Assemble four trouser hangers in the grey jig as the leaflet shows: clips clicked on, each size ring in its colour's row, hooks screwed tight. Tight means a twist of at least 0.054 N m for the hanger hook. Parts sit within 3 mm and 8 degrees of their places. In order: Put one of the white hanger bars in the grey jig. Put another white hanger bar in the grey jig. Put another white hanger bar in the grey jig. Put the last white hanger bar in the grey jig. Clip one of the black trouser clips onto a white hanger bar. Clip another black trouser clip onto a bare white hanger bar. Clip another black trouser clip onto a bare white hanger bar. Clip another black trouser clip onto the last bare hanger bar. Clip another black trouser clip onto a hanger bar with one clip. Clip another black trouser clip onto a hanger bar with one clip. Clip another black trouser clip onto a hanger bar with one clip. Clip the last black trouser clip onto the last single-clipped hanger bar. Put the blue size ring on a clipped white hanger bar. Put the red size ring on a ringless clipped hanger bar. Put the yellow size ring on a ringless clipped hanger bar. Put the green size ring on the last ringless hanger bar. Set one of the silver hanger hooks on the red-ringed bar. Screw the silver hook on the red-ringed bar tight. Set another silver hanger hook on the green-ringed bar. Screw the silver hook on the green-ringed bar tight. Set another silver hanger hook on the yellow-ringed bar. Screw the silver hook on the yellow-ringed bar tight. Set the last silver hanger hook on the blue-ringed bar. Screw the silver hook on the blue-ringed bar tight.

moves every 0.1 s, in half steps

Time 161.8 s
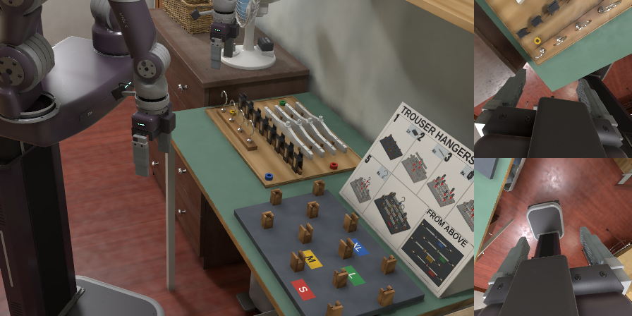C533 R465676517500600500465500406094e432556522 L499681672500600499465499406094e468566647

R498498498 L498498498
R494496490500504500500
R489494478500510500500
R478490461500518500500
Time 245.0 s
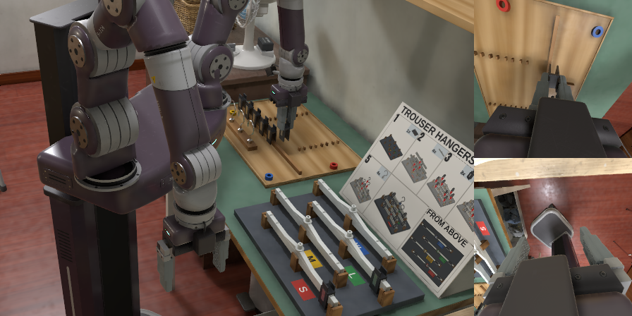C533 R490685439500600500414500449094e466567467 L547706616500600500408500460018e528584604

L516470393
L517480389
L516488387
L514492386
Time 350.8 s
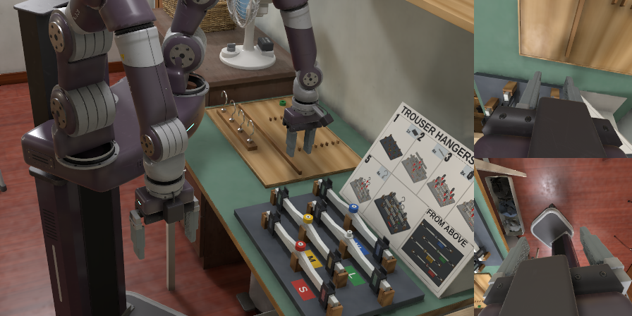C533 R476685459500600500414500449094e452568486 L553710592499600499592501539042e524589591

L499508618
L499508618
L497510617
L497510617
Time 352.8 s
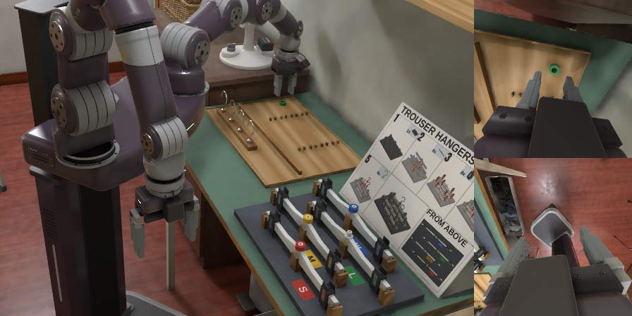C533 R476685460500600500414500449094e452568486 L555723705500600498592501539042e519631657

L499510508
hold
hold
hold
hold
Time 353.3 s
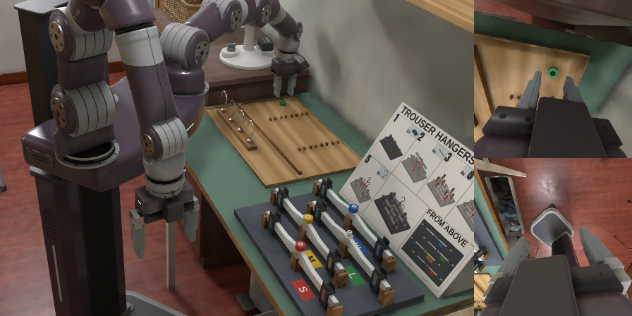C533 R476685459500600500414500449094e452568486 L555724706500600499592500539042e519633657

hold
L499498497
hold
L499496497
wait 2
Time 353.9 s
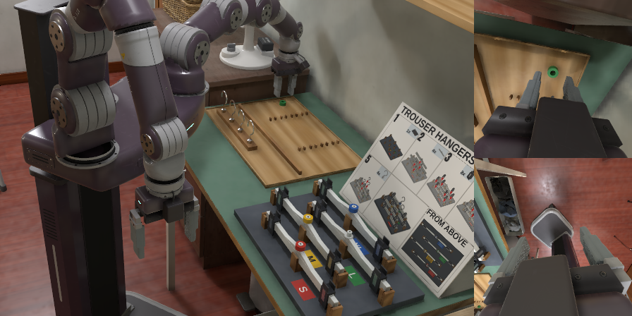C533 R476685459500600500414500449094e452568486 L555723706500600499592500539042e519633657

L499512497500498500500e502506505
L498524499e504516506
L500530500e504522506
L500528500e503522503
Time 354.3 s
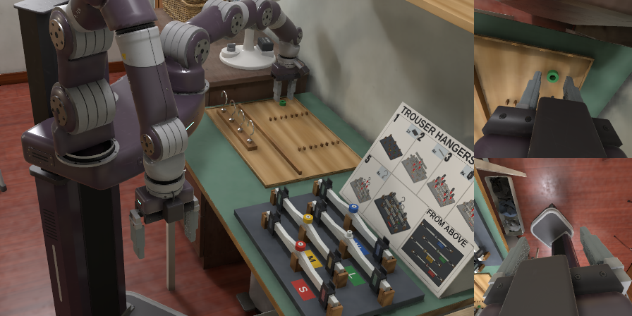C533 R476685459500600500414500449094e452567486 L555729706500600499592500540042e520635658

L499520497e502518501
Re499502502 L499514497e498518499
L498506499
hold
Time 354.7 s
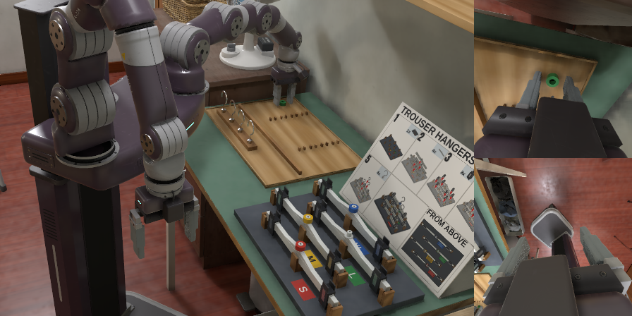C533 R476685459500600500414500449094e452567486 L555732706500600499592500540042e520639658

L498500499
L498500499500500500460
L498498499500500500460
L498496499500500500472
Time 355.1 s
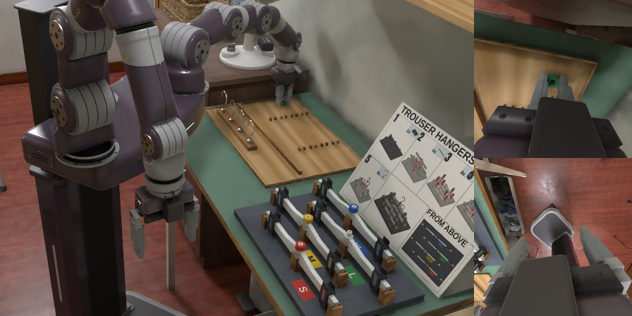C533 R476685459500600500414500449094e452567486 L555732706500600499592500540021e520639658

hold
hold
L499498497
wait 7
L498476495
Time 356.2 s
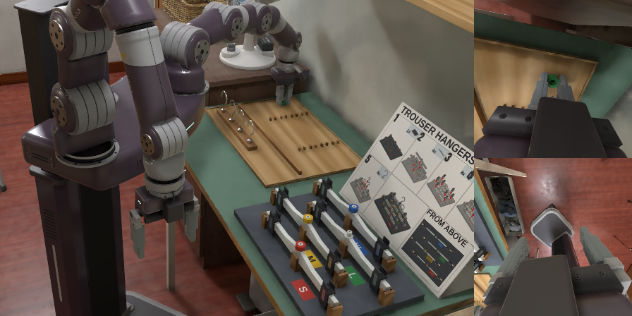C533 R476685459500600500414500449094e452567486 L555732706500600499592500540021e520639658

L498454484
L503440455
L508440425
L511450404
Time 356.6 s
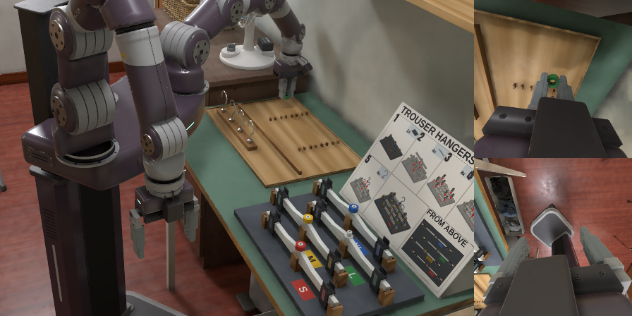C533 R476685459500600500414500449094e452567486 L556720695501600500592499540021e521622654

L510466395
L510480390
L511488389
L511490389
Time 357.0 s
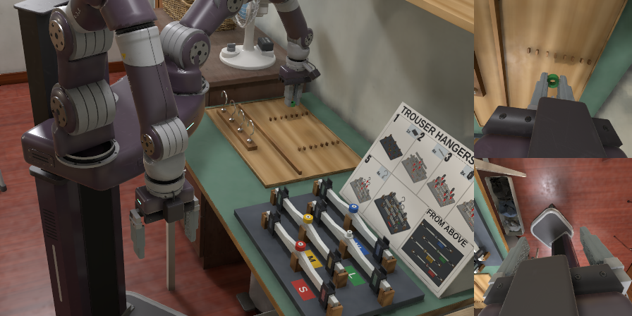C533 R476685459500600500414500449094e452567486 L559716672500600500592500540021e525607643

L511490389498502499500
L511490389
L511490389
L511490389
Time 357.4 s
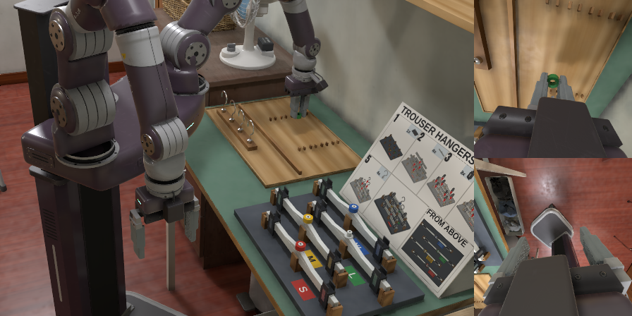C533 R476685459500600500414500449094e452567486 L560715652500600500592500539021e528599630

L511490389
L511490389
L513488389
L511490389
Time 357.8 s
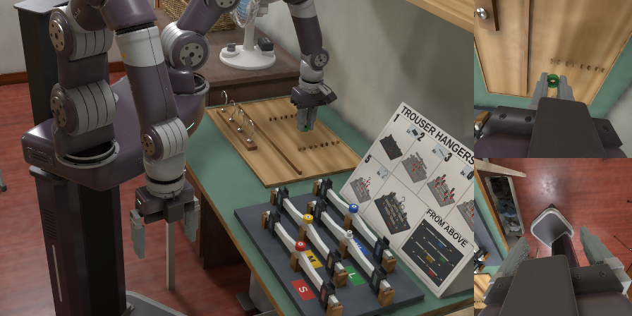C533 R476685459500600500414500449094e452567486 L563713628500600500592500539021e531594616

L511490389
L511490389
L511490389
L510490390
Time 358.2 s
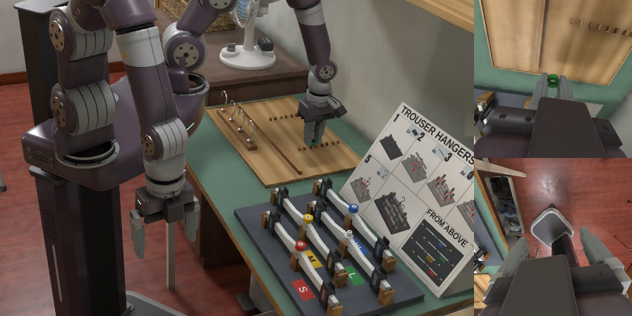C533 R476685459500600500414500449094e452567486 L565711602500600501592500539021e533592601

L510490390
L511490389
L511490389
L511490389
